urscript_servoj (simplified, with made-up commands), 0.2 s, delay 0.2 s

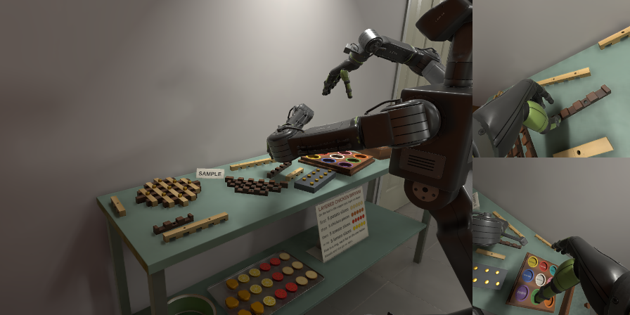R joints 117 36 -84 109 -97 93 -108, 463 -104 328, 1 0 -100, 100 0 1, 96, tips 15 -12 123, 21 106 124, 4 106 125, -13 107 122, -28 104 102. L joints 70 21 -72 87 33 -93 77, 587 88 68, 0 1 -100, -94 -33 0, 16, tips 15 -25 124, 16 -69 125, 6 -44 74, -10 -40 66, -22 -39 60. Torso joints 414. Base. Camera -297 968 484, 76 -57 -32, -60 -80 0
right: servoj([2.0506, 0.6344, -1.4576, 1.9064, -1.7007, 1.6265, -1.8822])
right: rq_move(0)
right: set_thumb([0.015, -0.012, 0.123])
right: set_index([0.021, 0.106, 0.124])
right: set_middle([0.004, 0.106, 0.125])
right: set_ring([-0.013, 0.107, 0.122])
right: set_little([-0.028, 0.104, 0.102])
left: servoj([1.2174, 0.3611, -1.2498, 1.5245, 0.5823, -1.6160, 1.3449])
left: rq_move(212)
left: set_thumb([0.015, -0.025, 0.124])
left: set_index([0.016, -0.069, 0.125])
left: set_middle([0.006, -0.044, 0.074])
left: set_ring([-0.010, -0.040, 0.066])
left: set_little([-0.022, -0.039, 0.060])
set_torso([0.414])
set_base([0.000, 0.000, 0.0000])

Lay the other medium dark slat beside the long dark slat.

left: servoj([1.1631, 0.3430, -1.2741, 1.4923, 0.5314, -1.5660, 1.3683])
left: set_thumb([0.016, -0.025, 0.124])
left: set_index([0.015, -0.068, 0.125])
left: set_middle([0.006, -0.043, 0.074])
left: set_little([-0.021, -0.039, 0.060])
